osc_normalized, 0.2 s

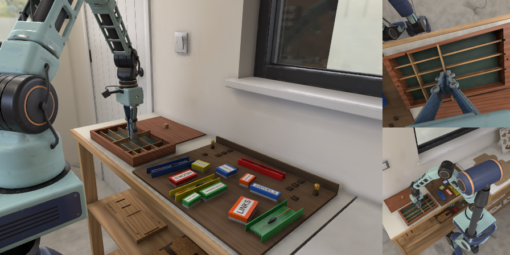R 424 306 53, 2 0 -100, -4 100 0, 3. Base. Camera -46 -588 433, 61 72 -34, 76 -65 1

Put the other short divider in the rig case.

[-0.003, 0.000, -0.006, -0.013, 0.010, 0.016, 1.00, 0.000, 0.000, 0.000]
